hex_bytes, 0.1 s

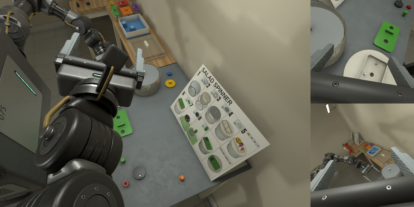R -95 216 289, -2 7 100, 95 31 0, 110. L -224 670 682, 50 62 -60, -77 0 -64, 110. Camera 818, -1 81 59, 100 2 0

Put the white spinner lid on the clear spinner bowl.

80080080080080080000076489983C7547F7887000
